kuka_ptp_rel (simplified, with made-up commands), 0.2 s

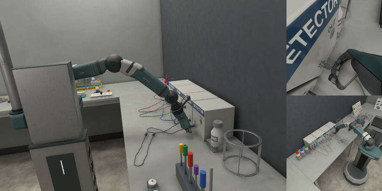R joints 102 71 61 28 94, -57 -714 32, 52 -44 -73, -81 1 -58, 0, tips 18 38 105, 20 51 107, 7 44 66. Torso joints 690. Base. Camera -1070 -322 588, 95 -13 -30, -16 -98 -8

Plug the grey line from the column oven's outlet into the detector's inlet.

PTP_REL {A1 -0.22, A2 0.46, A3 -1.00, A4 0.57, A5 0.20}
SET_thumb({thumb_x 0.0, thumb_y 1.1, thumb_z -1.0})
SET_index({index_x 0.4, index_y -0.6, index_z -1.0})
SET_middle({middle_x 0.0, middle_y 0.0, middle_z -0.9})
